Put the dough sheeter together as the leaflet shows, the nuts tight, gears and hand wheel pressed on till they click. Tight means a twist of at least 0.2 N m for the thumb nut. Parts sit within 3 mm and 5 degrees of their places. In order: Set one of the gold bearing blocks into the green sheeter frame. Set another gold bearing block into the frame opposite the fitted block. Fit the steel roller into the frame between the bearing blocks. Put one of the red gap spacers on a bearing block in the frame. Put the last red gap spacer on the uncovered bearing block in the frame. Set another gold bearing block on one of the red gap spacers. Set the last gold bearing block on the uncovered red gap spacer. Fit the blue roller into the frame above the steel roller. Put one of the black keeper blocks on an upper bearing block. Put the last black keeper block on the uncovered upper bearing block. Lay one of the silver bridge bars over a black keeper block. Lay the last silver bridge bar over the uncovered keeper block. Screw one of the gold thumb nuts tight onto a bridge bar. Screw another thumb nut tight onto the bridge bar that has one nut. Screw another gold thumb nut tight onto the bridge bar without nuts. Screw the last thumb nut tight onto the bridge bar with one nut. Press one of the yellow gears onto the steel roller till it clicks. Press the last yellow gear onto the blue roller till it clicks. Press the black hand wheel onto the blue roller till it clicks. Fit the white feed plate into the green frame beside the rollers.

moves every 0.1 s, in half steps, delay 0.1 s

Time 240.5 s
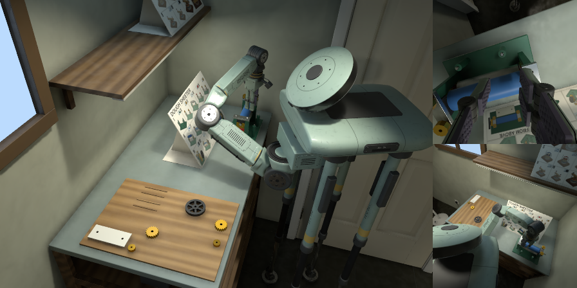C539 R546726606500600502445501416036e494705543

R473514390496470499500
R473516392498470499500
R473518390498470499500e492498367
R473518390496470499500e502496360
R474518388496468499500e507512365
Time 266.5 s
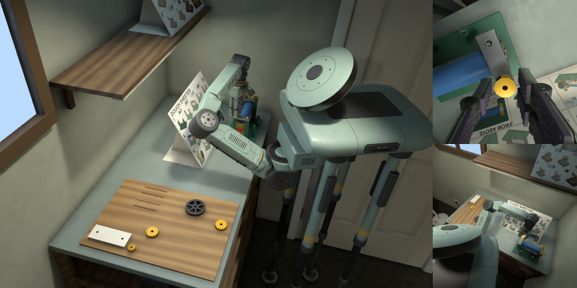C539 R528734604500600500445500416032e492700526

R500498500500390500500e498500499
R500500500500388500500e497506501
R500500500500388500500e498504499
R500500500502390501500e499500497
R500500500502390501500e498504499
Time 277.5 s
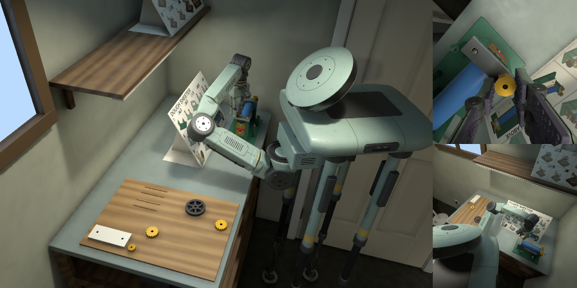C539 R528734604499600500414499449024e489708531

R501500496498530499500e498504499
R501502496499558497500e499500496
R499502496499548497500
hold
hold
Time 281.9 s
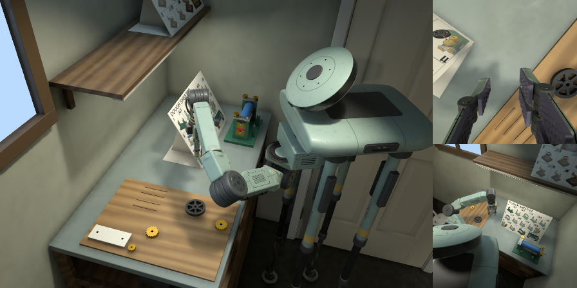C539 R486734526500600500537500407036e516710449

R466512442499462502500
R465512440500462500500
R466512442500462500500e533500477
R466514442497462501500
R467512441497462501500
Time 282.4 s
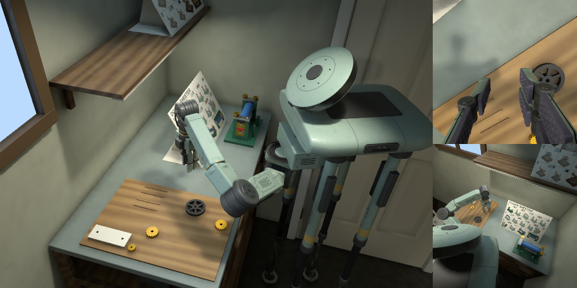C539 R477737510500600500567500426036e524712442

R467512441500462500500
R467512441500462500500
R468514443499462502500
R468514443499462502500
R466512442499462502500
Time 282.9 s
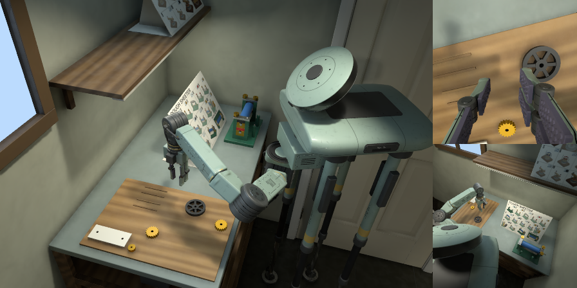C539 R468741494500600500589500454036e531713438

R466512442499462502500
R468514443500462500500
R468514443498462499500
R468514443497462501500
R468512445499464502500
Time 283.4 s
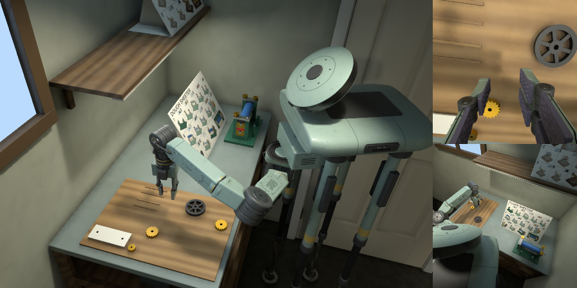C539 R460745479501600500599499488036e533713436

R468512445500462500500
R468514443500462500500
R468514443499462502500
R468512443499462502500
R468512445497462501500
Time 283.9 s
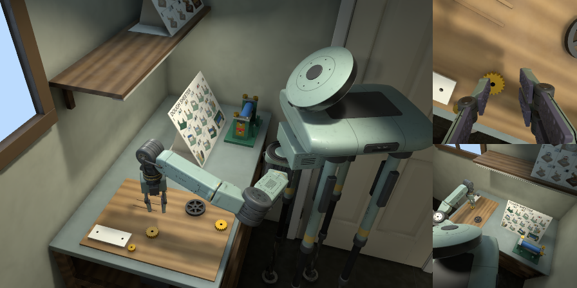C539 R452748463500600500597500523036e533714436

R468512445497462501500
R470512446499462502500
R470512446500462500500
R470512446500462500500
R469512448497462501500
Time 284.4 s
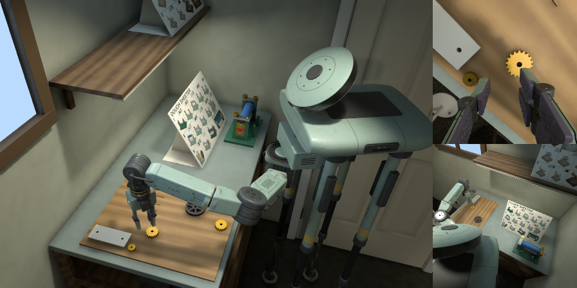C539 R443751448500600500583500556036e529715437

R471512448497464501500
R475510456499470502500
R481508468499476502500
R487504481499484502500
R495502490
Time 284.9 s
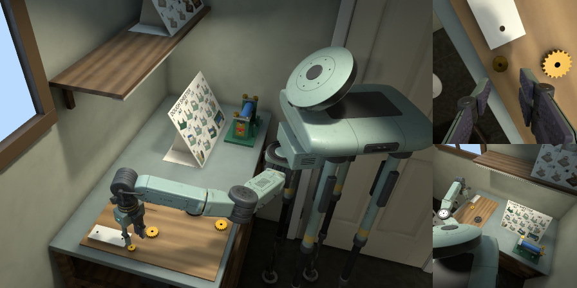C539 R436754436500600500563500578036e524716440

hold
R500500500
hold
R497506503
R494520506
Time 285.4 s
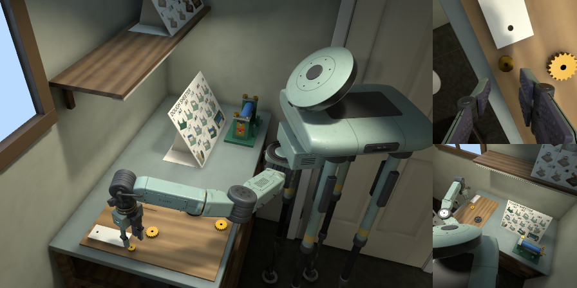C539 R436755435499600500560501580036e523716440

R491538509
R488550511
R491552509
R494544504
R500530500
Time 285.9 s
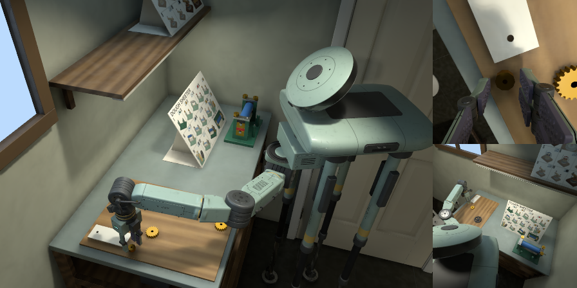C539 R433765437500600500560500580036e522721439

R500514500500500500500
hold
hold
R500500500500500500479
hold
hold
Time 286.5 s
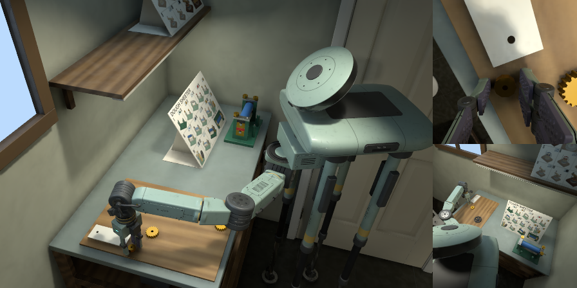C539 R433768437500600500560501580036e522723438

hold
hold
hold
hold
hold
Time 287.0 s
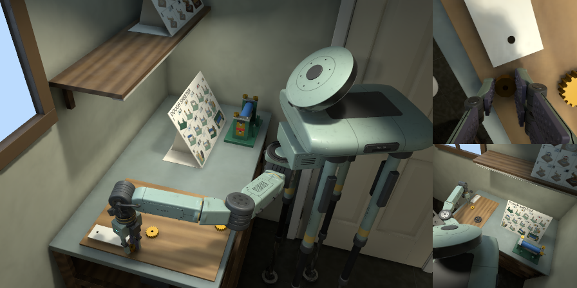C539 R433768437500600500560501580024e522723438

hold
hold
R505478504
R511456512
R525444533500496500500
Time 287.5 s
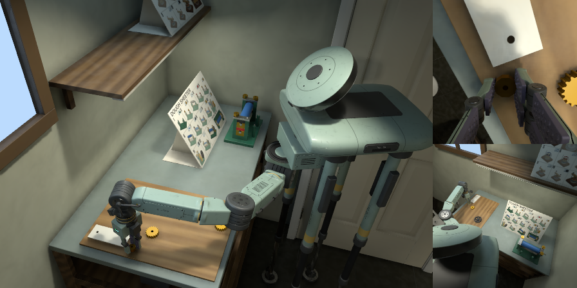C539 R434765438500600500560500580024e523720439

R539446555500490500500
R549452573501486498500
R556462584501482498500
R561470590501482498500
R563476590503482499500
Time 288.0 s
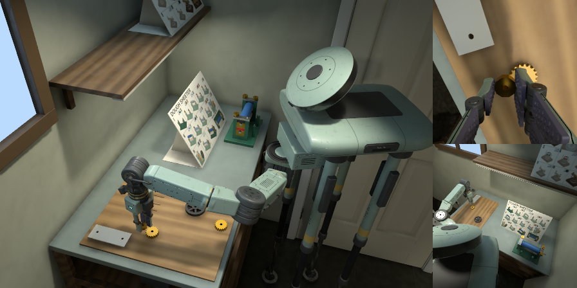C539 R444754452499600499552501585024e530714437

R561478588503480499500
R563480590503480499500
R564480593501482498500
R562482592501482498500e513482504
R562482592503482499500e503494503
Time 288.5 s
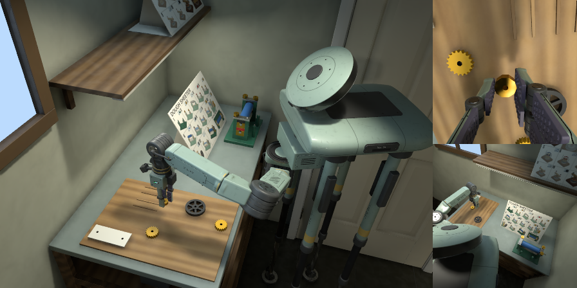C539 R460748476499600499537501593024e539706437

R563482590503482499500e502488507
R563482590503482499500e493490508
R561482590501482498500e482496509
R563484590501482498500e471502511
R564484593501482498500e467496516
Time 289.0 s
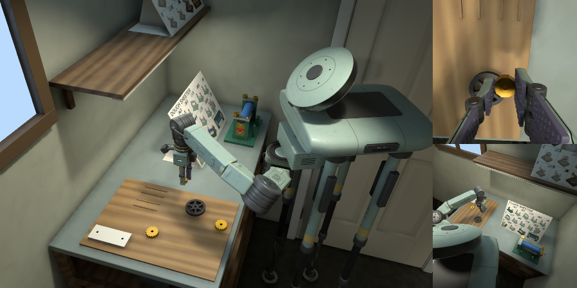C539 R476743500500600499522501598024e538703439

R562484592503482499500e461494523
R562484592502482501500e459488529
R561484590500482500500e455486535
R562482592501482498500e437496544
R562482592503482499500e432498551
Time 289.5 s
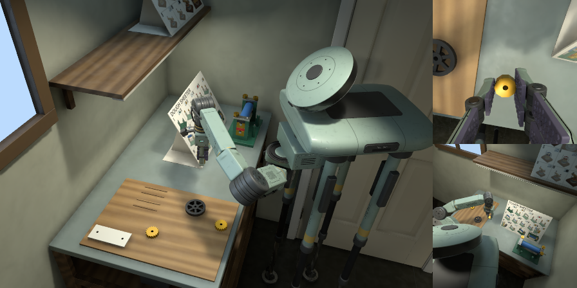C539 R494739527499600498503502600024e525700448

R561484590503482499500e432496560
R565482591501482498500e429492573
R563482590501482498500e436488580
R560482592502482501500e436488591
R562482592502482501500e434494603
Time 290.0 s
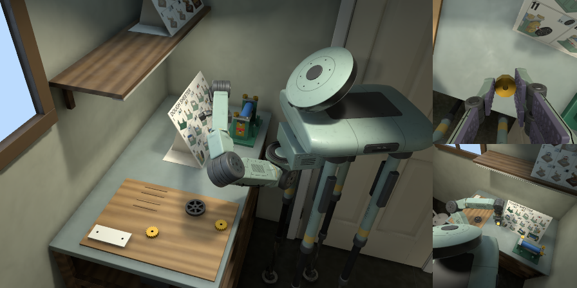C539 R509735549500600498489501599024e511698463

R563482590503482499500e437500614
R563484590501482498500e445502621
R563486590501482498500e455504628
R562490592500480500500e471498625
R562492592502480501500e486494624
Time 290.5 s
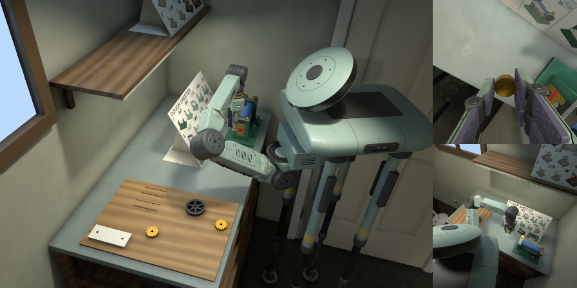C539 R525730573500600498472502596024e495697493

R563496590502480501500e503486611
R560504585503482499500e507494606
R556508580503484499500e513496595
R539510559502488501500e509504575
R527506540502492501500e503514556
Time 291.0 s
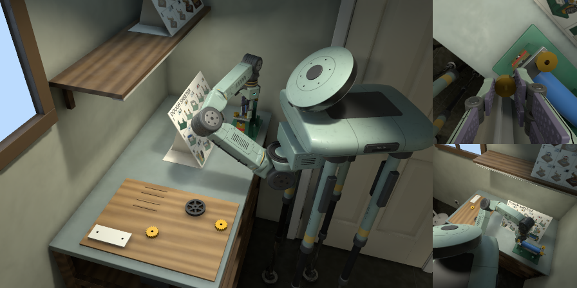C539 R541730597500600498456502590024e495694524

R512504521e498514531
Re497508508
hold
R500500500500498500500
R500500500
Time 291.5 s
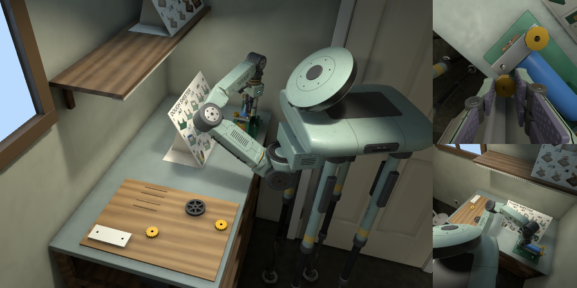C539 R545731602500600499453501588024e496696532

R500500500500500500500
R496498499
R488500492
R479500487
R481504487
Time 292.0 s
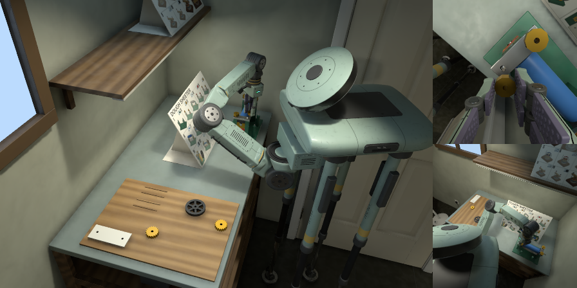C539 R544731602500600499453501588024e495697531

R488506492
R495508496
R498508499
R500506500
hold
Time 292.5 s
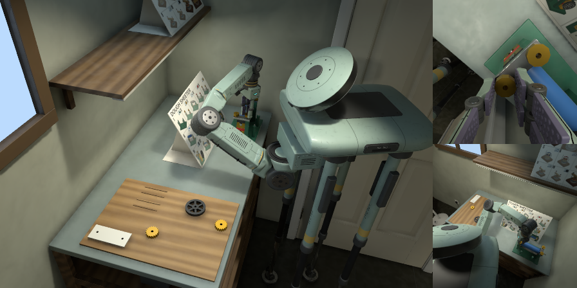C539 R541732600500600499453501588024e494698528

hold
R498500499500544500504e487528519
R498500499502588501500
R497500501500608500500
R497500501500608500500e487536525
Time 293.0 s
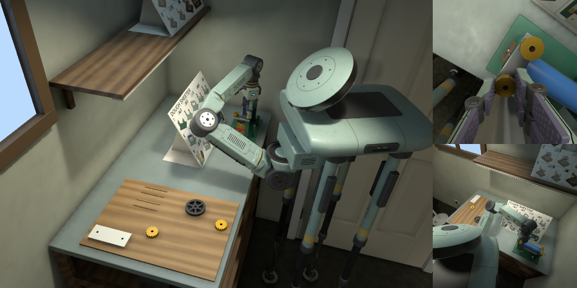C539 R541733600500600499482501598024e492703531

R497500501501608498500e495514509
R497500501500608500500e499504504
R499500502500608500500e499504502
R499500502500608500500e501498498
R499500502501608498500e499496496
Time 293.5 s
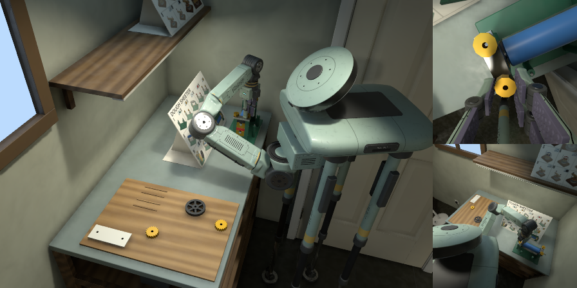C539 R541733600500600499579501561024e490708535

R499500502501608498500e498502499
R499500502501608498500e499504502
R499500502501608498500e501500498
R501500503501608498500e501496496
R501500503500608500500e500500500
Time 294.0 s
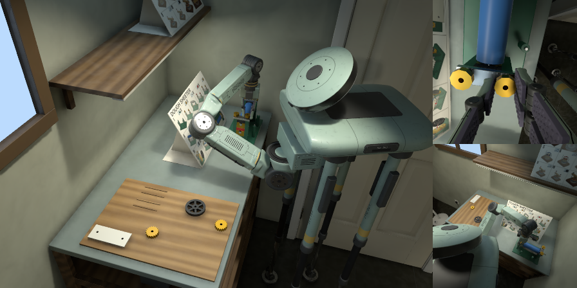C539 R541733600500600499594500467024e490707535

R501500503501610498500e497504501
R501500503501610498500e498500499
R502500501500608500500e501496498
R502500501500610500500e498508506
R502500501500608500500e498508506
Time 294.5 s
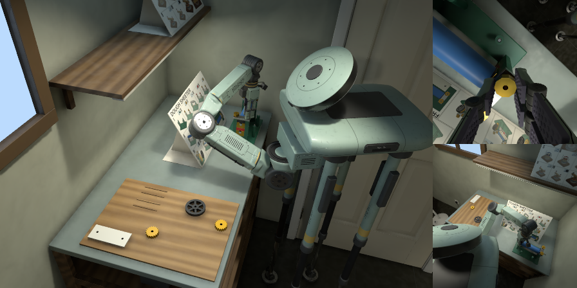C539 R541733600500600500532500405024e490707535

R502500501501608498500e500502500
R502500501501610498500e500502500
R500500500500610500500e499502502
R500500500500606500500e500498500
R500500500500608500500e499496496
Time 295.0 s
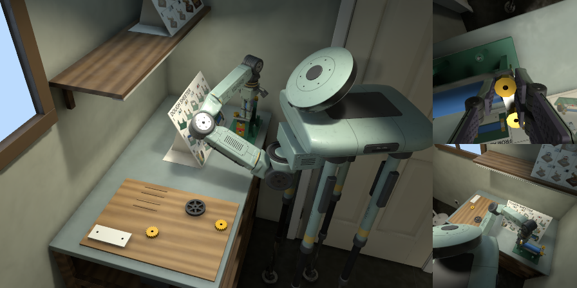C539 R541733600500600500438500422024e490709536

R500500500500610500500e501498498
R500500500500610500500e499504502
R500500500500608500500e496516511
R500500500500600500500e497512509
R498500499500564500500
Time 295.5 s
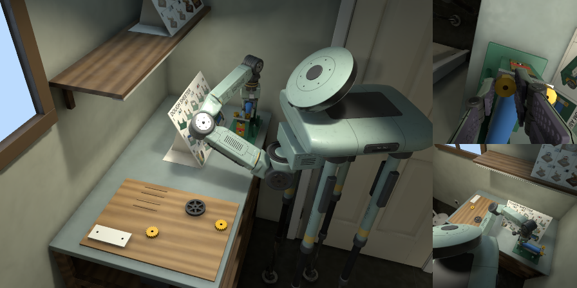C539 R541733600500600500402500519024e489710537

hold
hold
R500500500500500500500
R500500500500492500510
R500500500500456500508
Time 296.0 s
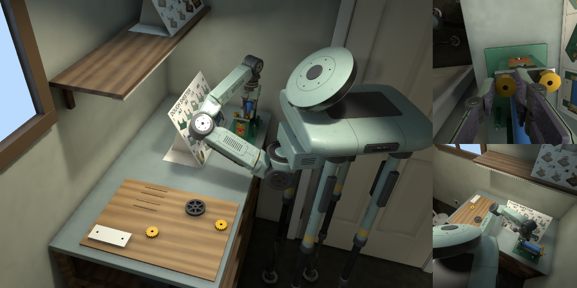C539 R541733600500600500407500537024e489711537

R499500502500416500500e513452462
R500500500500394500500
R500500500500392500500e515458469
R500500500500392500500e508478484
R500500500500390500500e503492492
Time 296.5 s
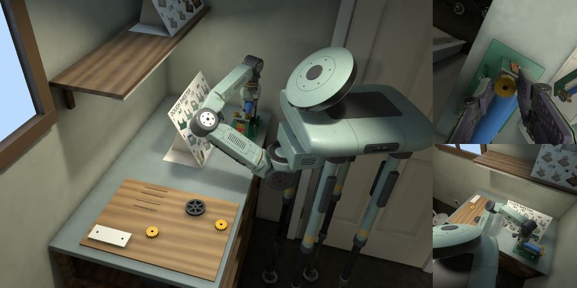C539 R541733600500600500405500468032e493701530

R500500500500392500500e499502497
R497498501500390500500e498504499
R497500501500390500500e501498498
R500500500500390500500e501494496
R500500500500390500500e501498498
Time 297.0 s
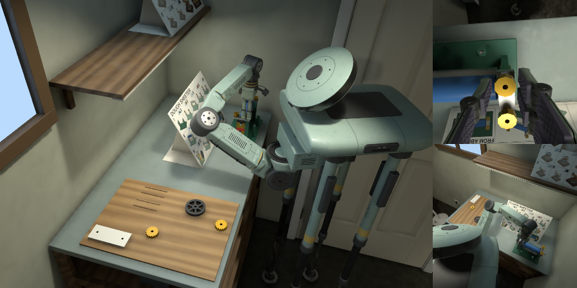C539 R541733600500600499476500403032e493699529

R500500500500390500500e500502500
R500500500500390500500e496508505
R500500500500390500500e497504501
R500500500499390502500e499500497
R500500500499392502500e500500500
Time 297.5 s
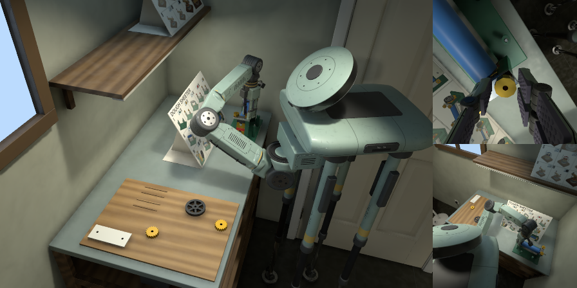C539 R541733600501600500569499427032e493700529

R500500500500392500500e500502500
R500500500500392500500e501498496
R500500500500390500500e501494496
R500500500500392500500e500498500
R501500498500392500500e498502499
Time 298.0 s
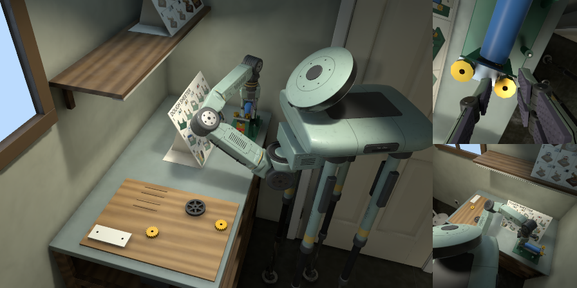C539 R541733600500600500598500519032e493699529

R499500497500388500500e503498499
R500500500499390502500e500500500
R500500500499392502500e499504504
R500500500500392500500e499504504
R500500500500392500500e499502502
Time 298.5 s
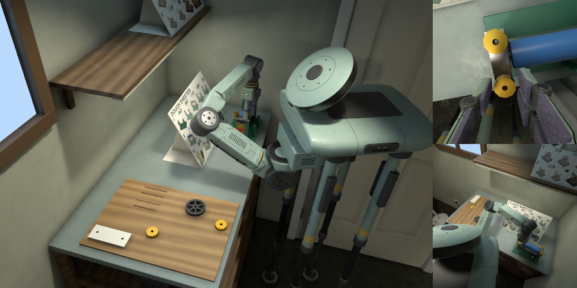C539 R541733600500600500537500593032e493699529

R500500500500392500500e504490493
R500500500500408500487
R500500500500480500500e501498498
R502500501500562500500
R499502502500604500500
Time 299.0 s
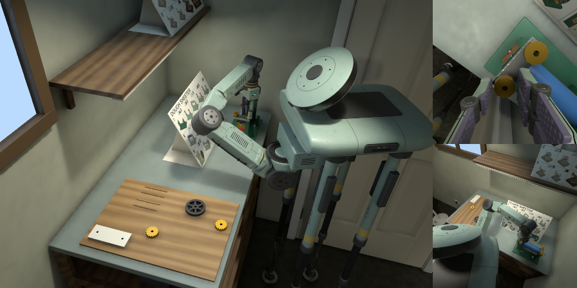C539 R541733600500600500465500594029e494697527

R499500502500610500500e479560544
R499500502500610500500e486540529
R499500502501614498494e495514509
R499500502501614498500e497506501
R499500502500610500500e499506504
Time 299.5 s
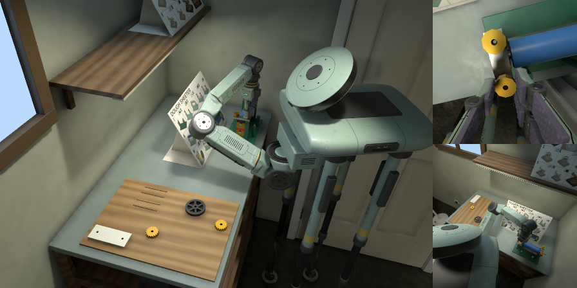C539 R541733600500600500559500581024e490708535

R499500502500612500500e500500500
R499500502501612498500e501498498
R499500502501610498500e500502500
R501500503501610498500e499504502
R502500501501610498500e500500500
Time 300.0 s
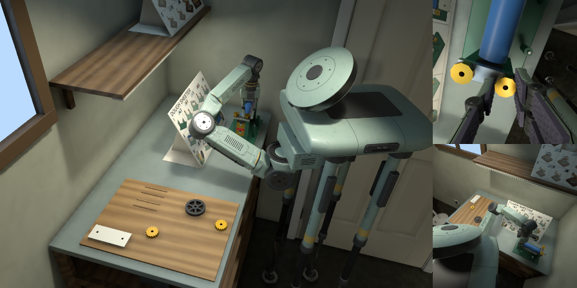C539 R541733600500600499600500491024e490708535

R502500501501614498500e499498497
R500500500500612500500e497504501
R500500500500610500500e499506504
R500500500501612498500e500500500
R500500500500612500500e501496498
